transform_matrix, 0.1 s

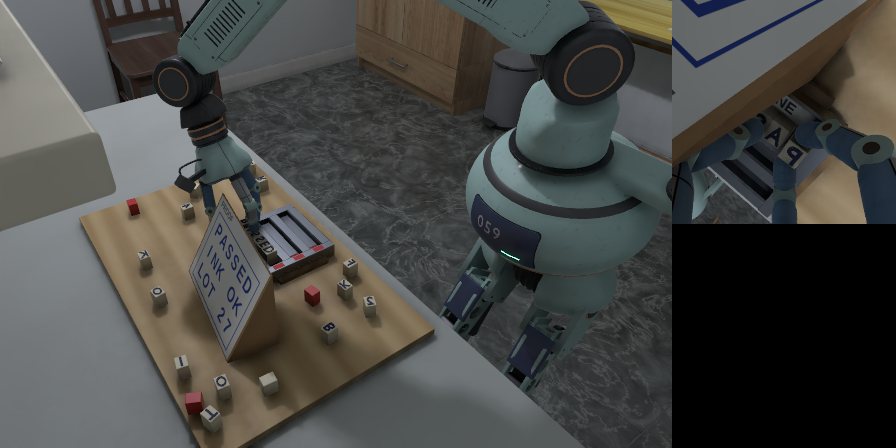R 433 -244 859, -11 37 -92, -2 -93 -37, 26, tips 0 -25 146, 16 9 147, -16 10 147. Base. Camera 723 435 1429, -45 -64 -62, -82 58 0
matrix: 0.993 -0.024 -0.114 0.433 0.020 -0.928 0.371 -0.244 -0.114 -0.371 -0.922 0.859; gripper: 0.026; thumb: 0.000 -0.025 0.146; index: 0.016 0.009 0.147; middle: -0.016 0.010 0.147
base: 0.000 0.000 0.000

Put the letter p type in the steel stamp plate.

matrix: 0.993 -0.023 -0.113 0.433 0.020 -0.929 0.370 -0.245 -0.113 -0.370 -0.922 0.857; gripper: 0.011; index: 0.008 0.008 0.144; middle: -0.009 0.009 0.145
